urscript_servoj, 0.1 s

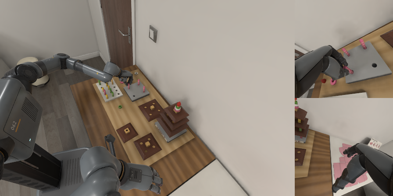R joints 62 96 -42 102 -100 76 -138, 561 -340 1095, 0 -1 -100, 96 -30 0, 96, tips 17 -13 122, 29 106 123, 6 107 125, -18 107 121. L joints 29 65 -37 109 32 -79 77, 615 340 887, 4 -1 -100, -85 -53 -3, 6, tips 17 -34 124, 25 -59 125, 6 -54 124, -13 -41 60. Torso joints 604. Base. Camera 530 -440 1664, 19 61 -77, 97 -24 5
servoj([1.0822, 1.6781, -0.7407, 1.7778, -1.7435, 1.3313, -2.4004]) # right
rq_move(0) # right
set_thumb([0.017, -0.013, 0.122]) # right
set_index([0.029, 0.106, 0.123]) # right
set_middle([0.006, 0.107, 0.125]) # right
set_ring([-0.018, 0.107, 0.121]) # right
servoj([0.5126, 1.1370, -0.6388, 1.9086, 0.5612, -1.3701, 1.3457]) # left
rq_move(239) # left
set_thumb([0.017, -0.034, 0.124]) # left
set_index([0.025, -0.059, 0.125]) # left
set_middle([0.006, -0.054, 0.124]) # left
set_ring([-0.013, -0.041, 0.060]) # left
set_torso([0.604])
set_base([0.000, 0.000, 0.0000])

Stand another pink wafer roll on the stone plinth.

servoj([0.5108, 1.1386, -0.6377, 1.9099, 0.5617, -1.3694, 1.3458]) # left
rq_move(231) # left
set_thumb([0.017, -0.032, 0.124]) # left
set_index([0.025, -0.061, 0.125]) # left
set_middle([0.006, -0.057, 0.124]) # left
set_ring([-0.013, -0.041, 0.061]) # left
